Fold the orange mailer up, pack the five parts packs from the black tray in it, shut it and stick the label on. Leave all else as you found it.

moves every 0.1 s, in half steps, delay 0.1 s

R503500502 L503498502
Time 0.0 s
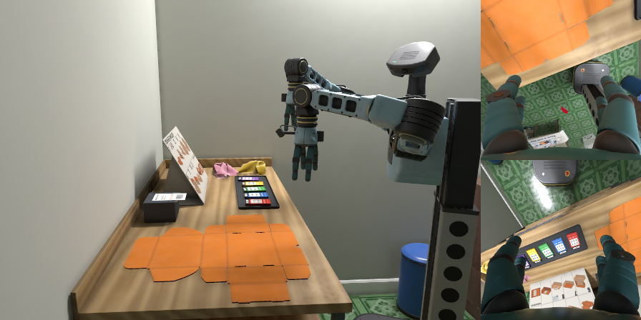C512 R548540600500600500465500406112t519434631i519566631m481566631r481434631e605517641 L544562513500600500535500594112t519566631i519434631m481434631r481566631e602520464

R503494502 L503494502
R503482502e499484497 L503482502e499482502
R504464500e499466497 L503464499e500466500
R504446500e500448496 L503446499e499448502
R504432500e502438489 L504430500e501436503
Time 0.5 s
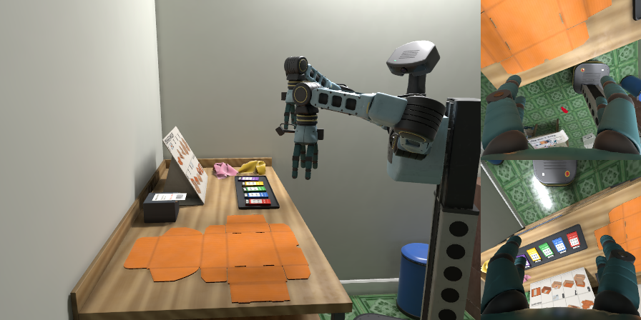C512 R548538600500600500465500406112t519434631i519566631m481566631r481434631e605516641 L544560513500600500535500594112t519566631i519434631m481434631r481566631e602518464

R503432502e501436491 L503430502e501436503
R503434502e500438493 L503434502e499436502
R503436502e500438496 L503436502e499438502
R503440502e499440497 L502440501e499438502
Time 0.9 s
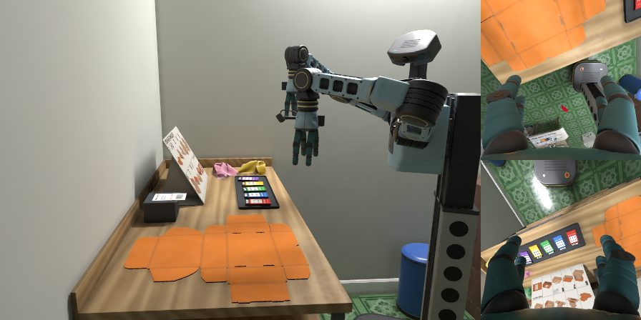C512 R548527600500600500465500406112t519434631i519566631m481566631r481434631e605506640 L544550513500600500535500594112t519566631i519434631m481434631r481566631e602508465

R503438502e500440496 L503438502e499440502
R503444502e498444499 L504444500e498444499
R504456500e497452505 L504456500e498452499
hold
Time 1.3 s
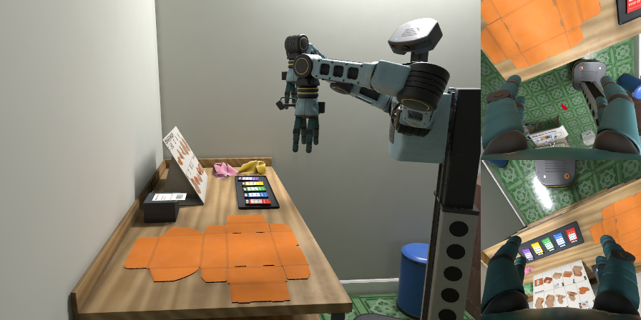C512 R548518600500600500465500406112t519434631i519566631m481566631r481434631e605497640 L544541513500600500535500594112t519566631i519434631m481434631r481566631e602499465

hold
R503496502
hold
hold
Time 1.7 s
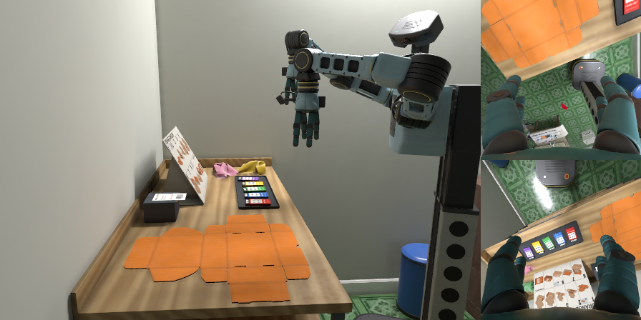C512 R548515600500600500465500406112t519434631i519566631m481566631r481434631e605493641 L544538513500600500535500594112t519566631i519434631m481434631r481566631e602496464

hold
B501501501
B503507506
L502498501 B508517515
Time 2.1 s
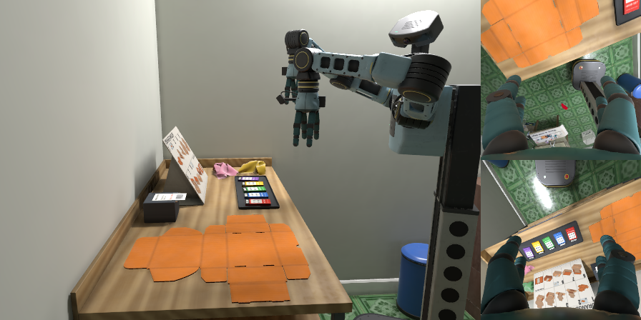C512 R548515600500600500466500406112t519434631i519566631m481566631r481434631e605493641 L544538513500600500534500594112t519566631i519434631m481434631r481566631e602496464

B513528526
B518537535
B521546542
B524552548
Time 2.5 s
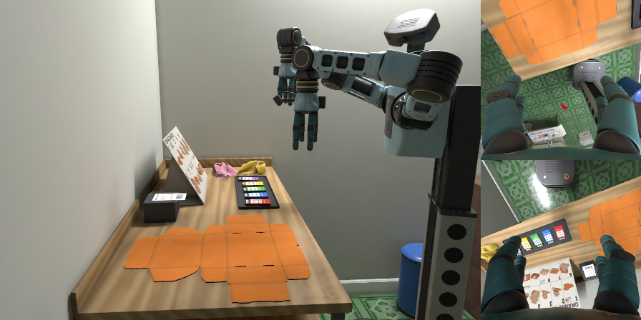C512 R537515582500600499473500404112t519434631i519566631m481566631r481434631e592493628 L539538494500600500527500596112t519566631i519434631m481434631r481566631e601495452

B525556552
B526558554
B526558553
B524554550
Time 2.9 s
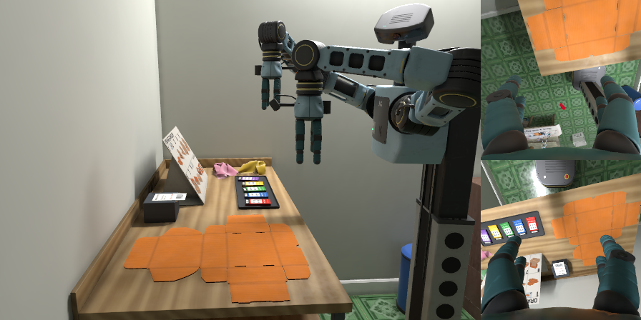C512 R519515543500600500488500401112t519434631i519566631m481566631r481434631e568493599 L535538457500600500512500599112t519566631i519434631m481434631r481566631e602496426

B522549545
B519542539
B516533531
B511523522
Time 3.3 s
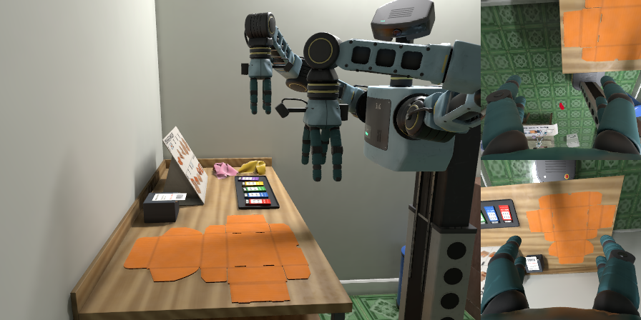C512 R509515509500600500500500400112t519434631i519566631m481566631r481434631e550493571 L536538426500600500500500600112t519566631i519434631m481434631r481566631e607495403

B506512511
hold
hold
hold
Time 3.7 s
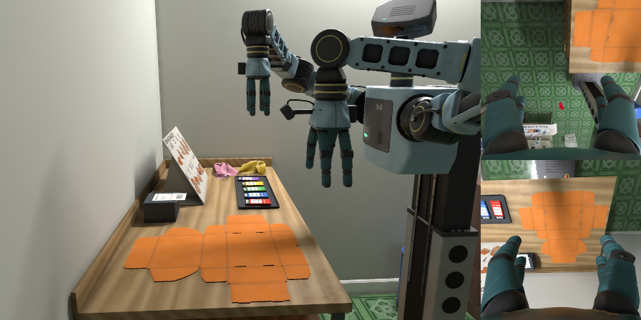C512 R508515502500600500503500400112t519434631i519566631m481566631r481434631e545493561 L537538419500600500497500600112t519566631i519434631m481434631r481566631e609495396

hold
hold
E497500
E481503
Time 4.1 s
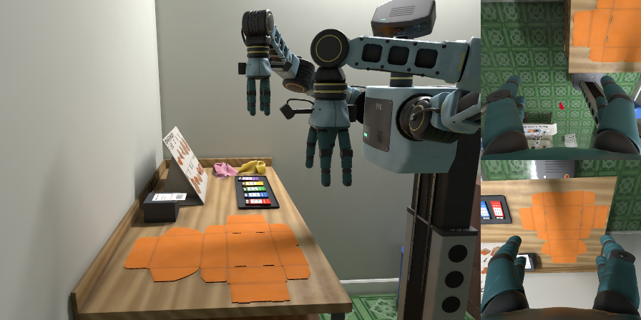C512 R508515502500600500503500400112t519434631i519566631m481566631r481434631e545493560 L536538419500600500497500600112t519566631i519434631m481434631r481566631e608495396

E453508
E418514
E386519
E365523
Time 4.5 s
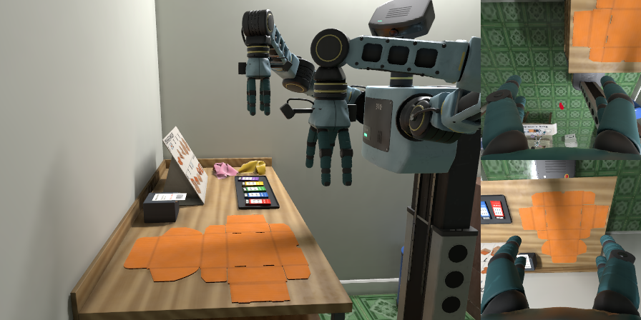C512 R508515502500600500503500400112t519434631i519566631m481566631r481434631e545493561 L537538420500600500497500600112t519566631i519434631m481434631r481566631e608495396

E358524
E365523
E386519
E419514
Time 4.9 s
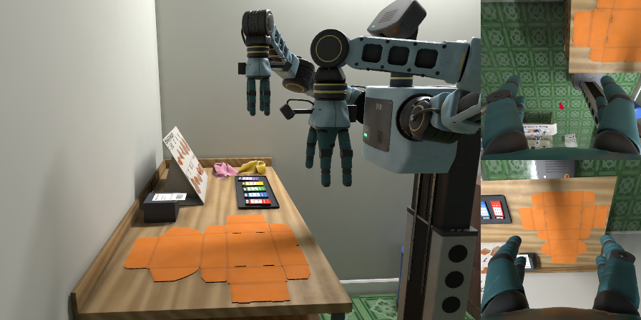C512 R508515502500600500503500400112t519434631i519566631m481566631r481434631e545493561 L537538419500600500497500600112t519566631i519434631m481434631r481566631e608495396

hold
hold
hold
hold
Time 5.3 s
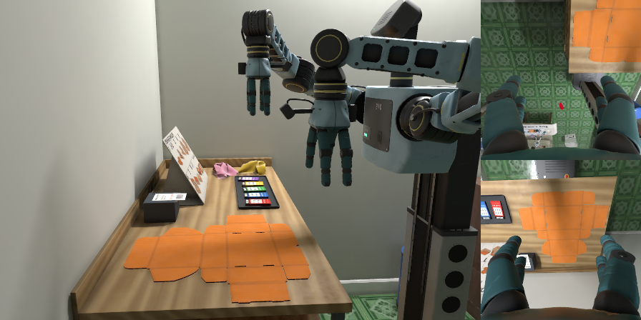C512 R508515502500600500503500400112t519434631i519566631m481566631r481434631e545493561 L537538419500600500497500600112t519566631i519434631m481434631r481566631e608495396

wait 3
L502498504
L497502510508498503500
L487508523522496507500e498516494
L473516542541492513500e497532490
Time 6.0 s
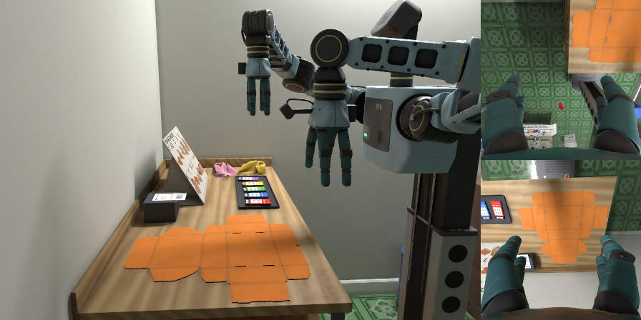C512 R508515502500600500503500400112t519434631i519566631m481566631r481434631e545493561 L536538420499600502496498600112t519566631i519434631m481434631r481566631e608495396

L454520563563488518500e497550484
L433514580584480525500e491566483
L410498596606470531500e489588481
R502500504 L386476601626458534500e483610481
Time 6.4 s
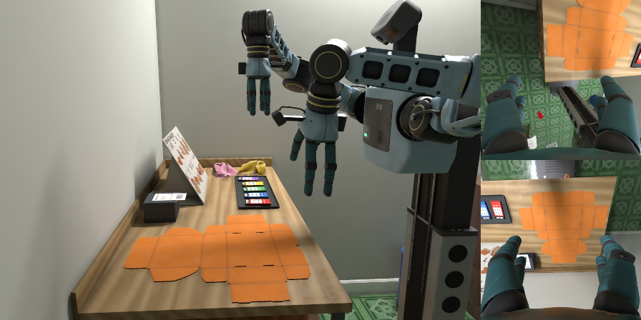C512 R508515502500600500503500400112t519434631i519566631m481566631r481434631e545493561 L528541430489594534491465593112t519566631i519434631m481434631r481566631e608501394

L362452595644446531500
L336432574658432524500e458636497
L312428542667420512500e445640511
L292446503672408493500e432642528
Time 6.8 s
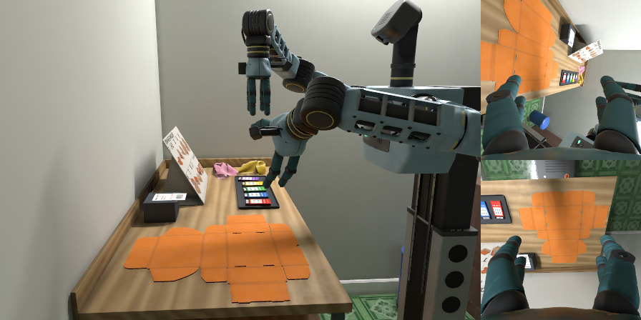C512 R508515502500600500503500400112t519434631i519566631m481566631r481434631e545493561 L507533445462545581481411540112t519566631i519434631m481434631r481566631e604520392

L278492476672400469500e419644547
L274564470669398441500e408640566
L283648497659404412500e393632589
L309728556641416385500e385618609
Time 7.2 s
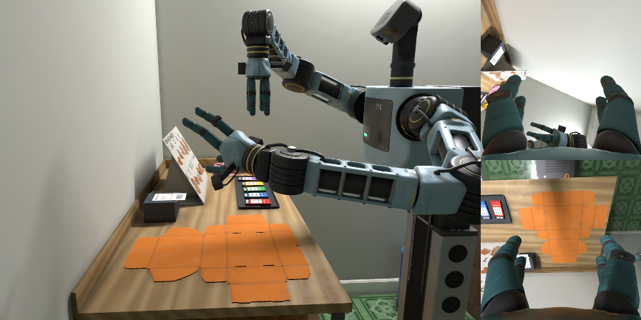C512 R508515502500600500503500400112t519434631i519566631m481566631r481434631e545493561 L472530442424484563470422444112t519566631i519434631m481434631r481566631e593540397

L356788633620434360500e380600628
L415808686593448348500e382574634
L473784672563458346500e395542623
L516728599537462351500e412508594
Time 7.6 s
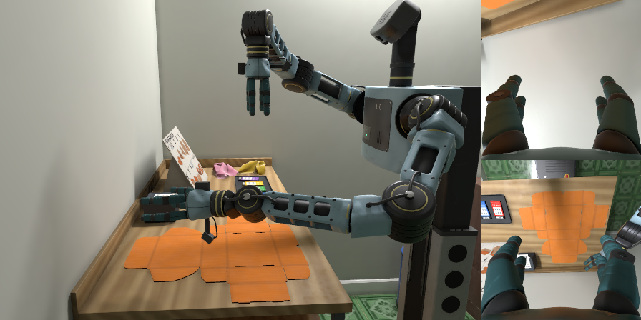C512 R508515502500600500503500400112t519434631i519566631m481566631r481434631e545493561 L448572457406517529470497405112t519566631i519434631m481434631r481566631e575557414

L544660505519468361500e429480558
L567598442514476373500e444464532
L582550425519490385500e455458517
L592510440528502398500e461458510
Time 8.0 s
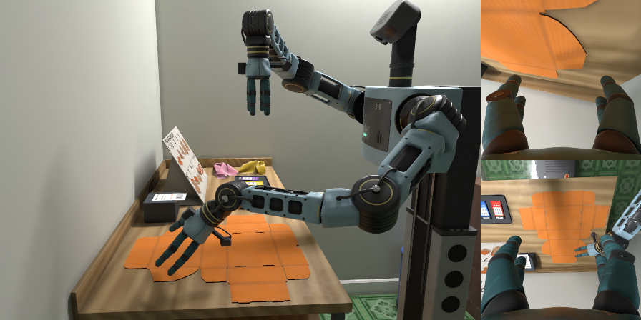C512 R508515502500600500503500400112t519434631i519566631m481566631r481434631e545493561 L454600459435574520496523403112t519566631i519434631m481434631r481566631e564557425

L596480466535512412500
L593460488540520427500
L584448499540524441500
L572444506537524456500
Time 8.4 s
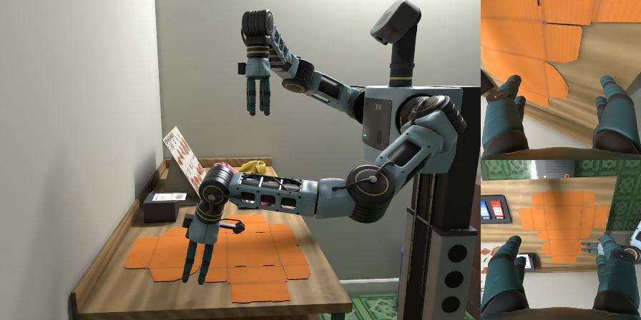C512 R508515502500600500503500400112t519434631i519566631m481566631r481434631e545493561 L469599454476590537506539408112t519566631i519434631m481434631r481566631e560552426

L557448507532520468500
L540460506523516479500
L524474505
hold
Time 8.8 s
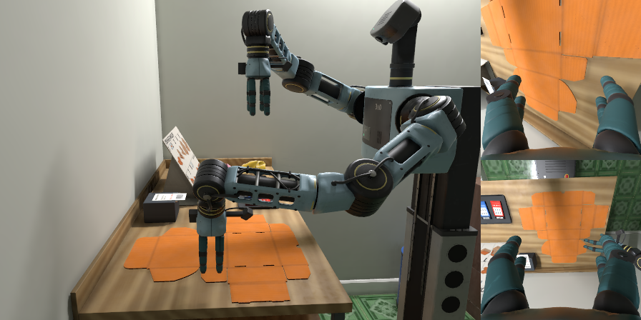C512 R508515502500600500503500400112t519434631i519566631m481566631r481434631e545493561 L478591454495585553504553415112t519566631i519434631m481434631r481566631e558549426

L506494504504502498500
hold
hold
hold
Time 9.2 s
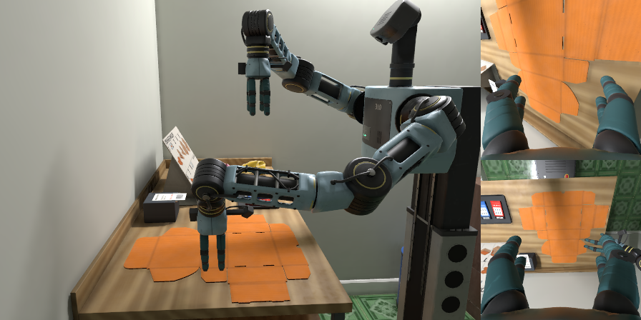C512 R508515502500600500503500400112t519434631i519566631m481566631r481434631e545493561 L479590455498584555504555416112t519566631i519434631m481434631r481566631e557548426

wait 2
L504496504
hold
L506496504
hold
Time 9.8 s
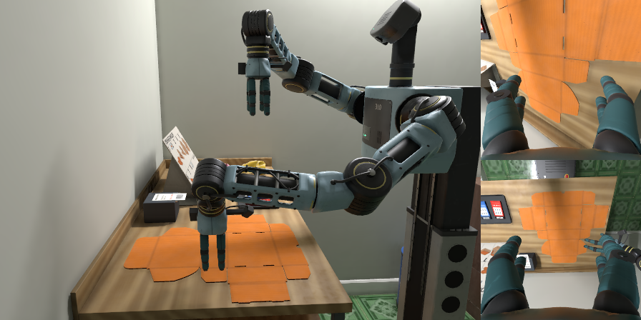C512 R508515502500600500503500400112t519434631i519566631m481566631r481434631e545493561 L479590455498584555504555416112t519566631i519434631m481434631r481566631e557548426

hold
hold
R500504506498500500500t500501500i500499500m500499500r500501500 L502500502t500499500i500501500m500501500r500499500
R487536523492500500500t500512500i500488500m500488500r500512500e483514543 L502512502t500488500i500512500m500512500r500488500
R471574542484500499500e473526586 L502522502
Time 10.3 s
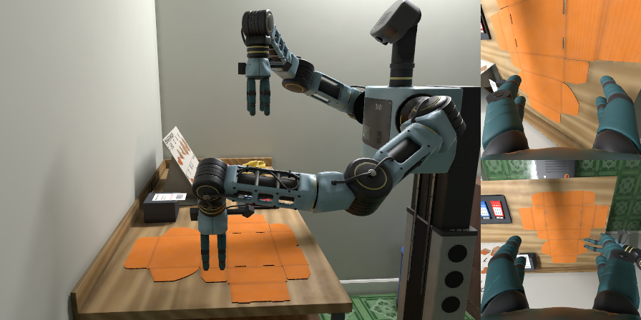C512 R508515502500600500503500400112t519434631i519566631m481566631r481434631e545493561 L479590455498584555504555416112t519566631i519434631m481434631r481566631e558548426

R458606559478500499500t500511500i500489500m500489500r500511500e467546614 L502522504t500489500i500511500m500511500r500489500
R452622569474500498500t500510499i500490499m500490499r500510499e469564620 L502514504t500489499i500511499m500511499r500490499
R450626569474498498500t500511500i500489500m500489500r500511500 Lt500489500i500511500m500511500r500489500
R452626569474498498500t500511500i500489500m500489500r500511500 Lt500489500i500511500m500511500r500489500
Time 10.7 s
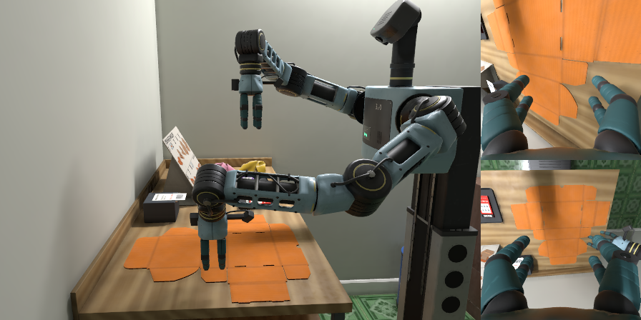C512 R502528508500600490503490401088t519448631i519553631m481553631r481447631e540498576 L479593455498584555504555416088t519552631i519447631m481447631r481553631e557549426

R452626567474498498500t500512500i500489500m500489500r500511500 Lt500488500i500512500m500512500r500488500
R450628567472500500500t500512500i500489500m500489500r500511500 Lt500488500i500511500m500511500r500489500
R450628567472500500500t500512500i500489500m500489500r500511500 Lt500488500i500511500m500511500r500489500
R450628569474500500500t500512500i500489500m500489500r500511500 Lt500488500i500512500m500512500r500488500
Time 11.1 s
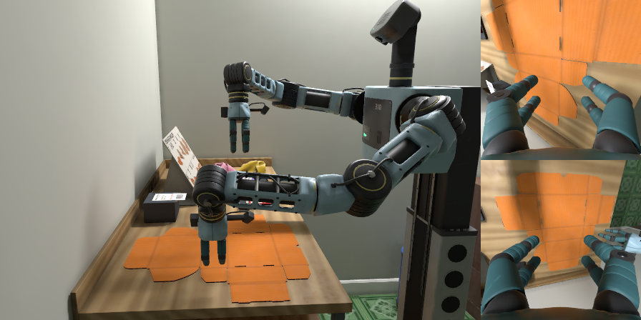C512 R494548518502597476504476403061t519463631i519540631m481540631r481460631e539512591 L479594455498584555504555416060t519537631i519460631m481460631r481540631e558549426

R450628569474500500500t500505500i500489500m500489500r500511500 Lt500495500i500511500m500511500r500489500
R450628567474500500500t500505500i500495500m500495500r500505500 Lt500495500i500505500m500505500r500495500
R450628567474500500500i500495500m500495500r500505500 Lt500499500
R450628567474500500500t500506498i500493498m500493498r500507498 Lt500494499i500506499m500506499r500493499
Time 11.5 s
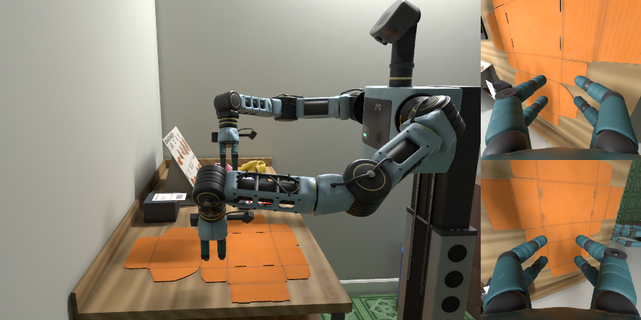C512 R486568528502593462504462407040t519473631i519529632m481529632r481471632e541525600 L479594455498584555504555416039t519527631i519472631m481472631r481528631e558549426

R450628567474500500500t500501499i500498499m500498499r500502499 Lt500499500i500501500m500501500r500499500
R452622563474500500500t500499500i500499500m500499500r500501500 Lt500495499i500508498m500508498r500493498
R467590546t500498501 Lt500502500i500501500m500501500r500501500
R482552529 Li500499500m500499500r500501500
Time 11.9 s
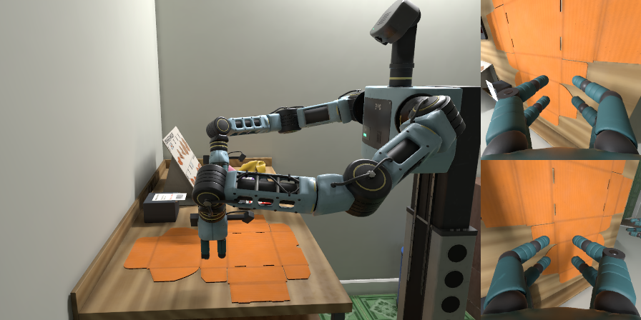C512 R478587538504586450504449414033t519476630i519525631m481525631r481475631e544536602 L479594455498584555504555416033t519524631i519475631m481475631r481525631e558549426

R495520510496502502500 Li500498501m500498501r500502501
hold
hold
hold
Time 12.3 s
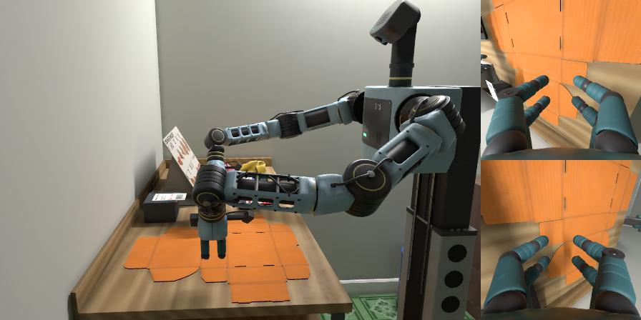C512 R475594541503584446504446416035t519475631i519526631m481526631r481474631e544540601 L479594455498584555504555416034t519525631i519475631m481475631r481526631e558549426

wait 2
R504496502
hold
R504496502
hold
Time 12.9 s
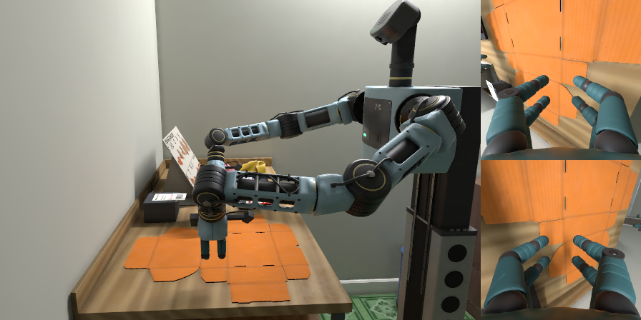C512 R475594541503584446504446416035t519475631i519526631m481526631r481474631e544540601 L479594455498584555504555416034t519525631i519475631m481475631r481526631e558549426

hold
R504524498 L504526500
R504552496500498500500 L506552498
R504576494e496524464 L506576496
R502584494e497526458 L506582494500498500500
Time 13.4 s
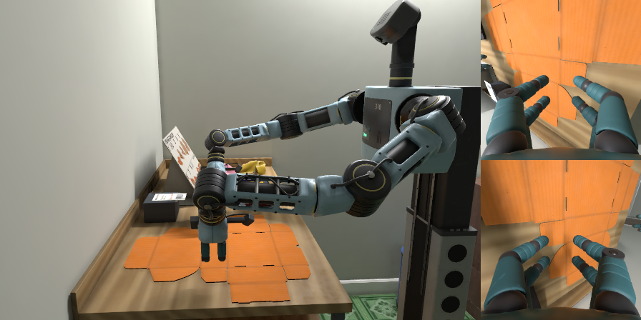C512 R475596541503584446504446416035t519475631i519526631m481526631r481474631e544541600 L479596455498584555504555416034t519525631i519475631m481475631r481526631e558550427

R502572494e500520462 L506572498
R504554496 L504556502
R504536498 L504538506
R504524498 L504524506
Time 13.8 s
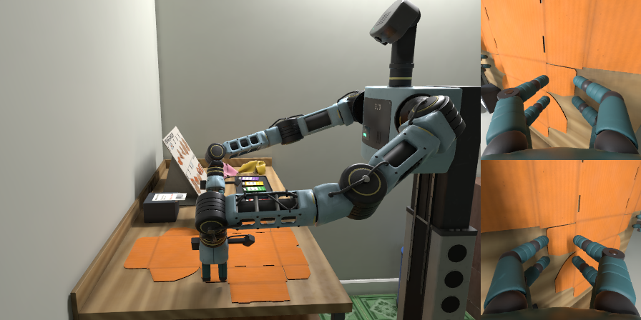C512 R475608540504584446504445416035t519475631i519526631m481526631r481474631e544544595 L480608454498583555505555417034t519525631i519475631m481475631r481526631e557552430

R504514500 L504514504
hold
Lr500501500
Lt500501501r500502500
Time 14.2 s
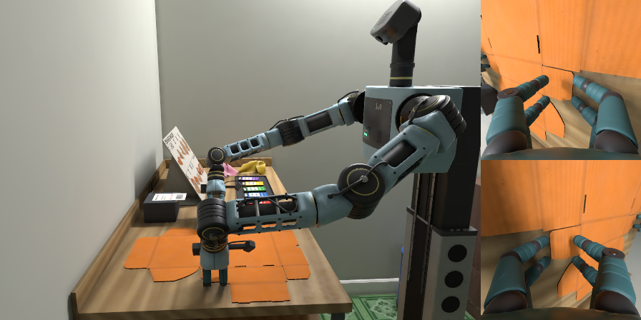C512 R475611540503584446504446416034t519476631i519526631m481526631r481476631e544545593 L480611454497584555504555416034t519525630i519475631m481475631r481524631e557552431

R502504498t500498501
Rr500497501 L502502504500500500500t500502501r500503501
Rt500497501
Rt500496501r500496501 Lt500503501r500504501
Lt500503501
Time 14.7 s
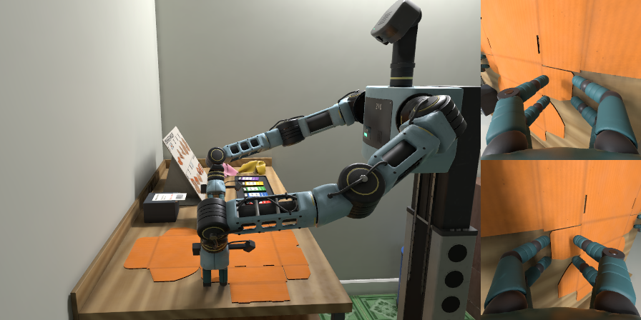C512 R475611540503584446504446416033t519476631i519526631m481526631r481476631e544545593 L480611454497584554504554416033t519524631i519475631m481475631r481524631e557552431

R504502494 L502502506
R503500490t500496501r500495501 L503500510t500503501
R503500486t500495501 L501500514t500503501r500504501
R503498484 L501498516t500503501
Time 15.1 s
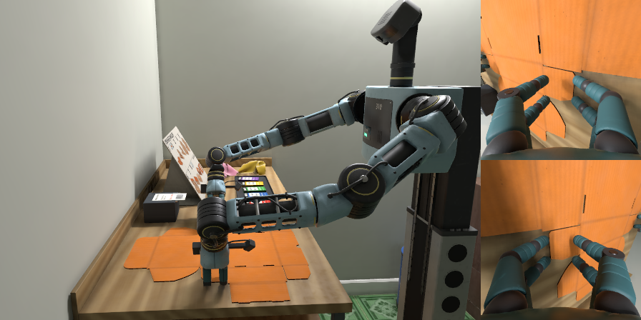C512 R475611539503584446504446416035t519475631i519526631m481526631r481475631e544545593 L480611455497584554504554416034t519525631i519475631m481475631r481525631e557552431

R503494486 L501494514
R503488490 L503488512
R503482492 L503482510t500501500r500501500
R504474494t500500499 L502474508r500499500
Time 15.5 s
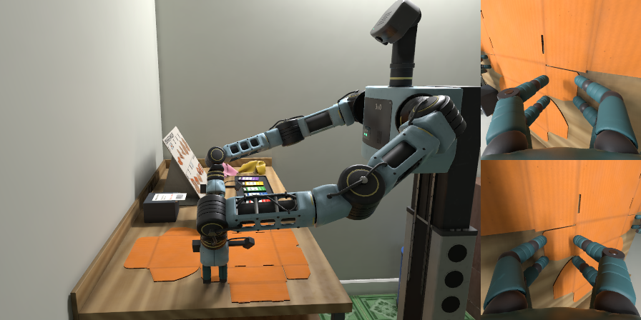C512 R475610537503584446504446416038t519472632i519526631m481526631r481472632e544545592 L479610457497584554505554416037t519528632i519475631m481475631r481528632e557553431

R506468494t500502499i500498499m500498499r500501499 L504468508t500499499r500498500
R505466492t500506498i500493498m500493498r500508498 L505466510t500498500
R505464488t500508498i500488497m500488497r500513497 L505464514t500498500
R505464484t500508498i500489497m500489497r500513497 L503464520t500499500
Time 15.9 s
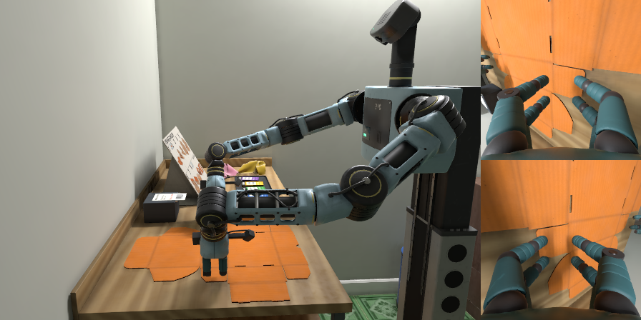C512 R475605536503584446504446416031t519475630i519522630m481522630r481475631e543544594 L480605458497584554505554416035t519526632i519475631m481475631r481526632e558553430

R505464480t500498501i500505501m500505501r500497501 L501464524
R505464476r500493502 L500464528
R504468472 L502468530
R506470468 L502470534
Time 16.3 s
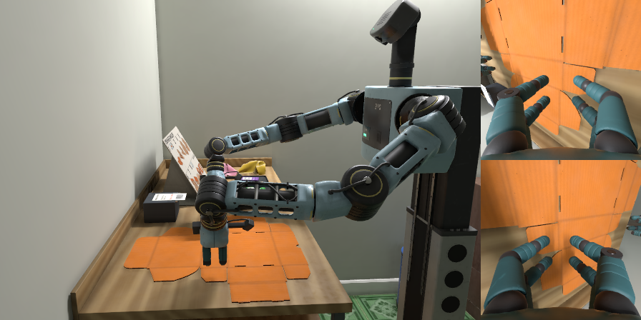C512 R475600532503584446504446416031t519476631i519522630m481522630r481477631e543542595 L479600461497584554505554416035t519526632i519475631m481475631r481526632e558552429

R506476468 L502476534
R506478468 L500478536
R504482466 L500482536
R504486466 L500486536
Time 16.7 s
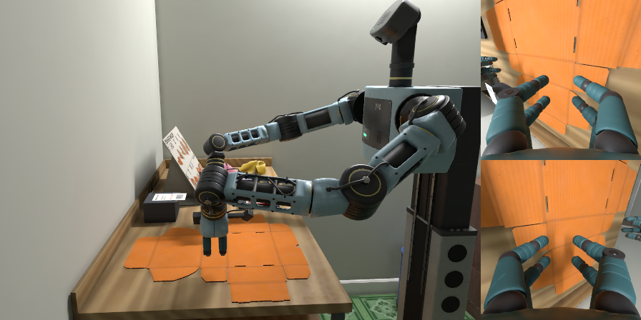C512 R476597527503584446504446416034t519475631i519525631m481525631r481475631e542541593 L479597467497584554505554416035t519526632i519475631m481475631r481526632e558552430

R504492474 L502490528
R505494488 L503494514
R503492512 L503490490
R502488538 L506488466
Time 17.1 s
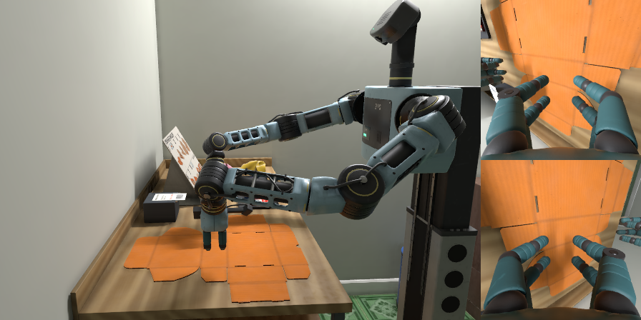C512 R476595523503584446504446416034t519475631i519525631m481525631r481475631e541540590 L479595470497584554505554416035t519526632i519475631m481475631r481526632e557553431

R500496564e506494536 L506496439
R499506576 L508506427
R500510562 L506510439
R500506538
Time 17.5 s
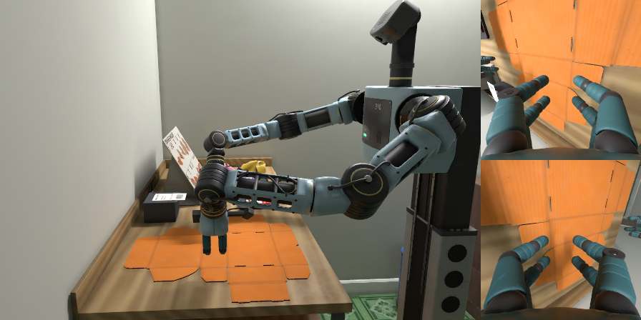C512 R475595532503584446504446416034t519475631i519525631m481525631r481475631e542540595 L479595462497584555505555416035t519526632i519475631m481475631r481526632e558552428

hold
hold
hold
hold
hold
